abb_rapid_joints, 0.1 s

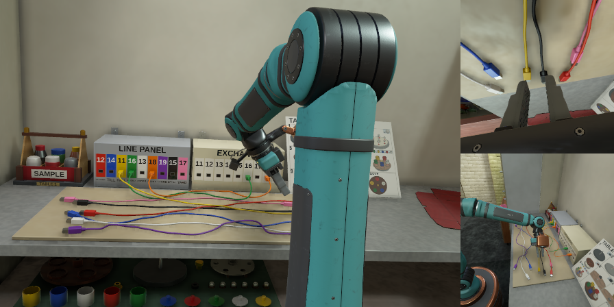R joints 5 1 109 -36 74 102, 634 -181 83, -5 -57 -82, 99 -10 1, 22. Camera -344 260 381, 94 -27 -19, -26 -96 6
MoveAbsJ [5.3,0.9,109.1,-36.4,73.7,102.4], vmax, fine, tool0;
g_MoveTo 21.8;

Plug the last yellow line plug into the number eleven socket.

MoveAbsJ [9.5,2.0,109.4,-36.1,76.1,107.7], vmax, fine, tool0;
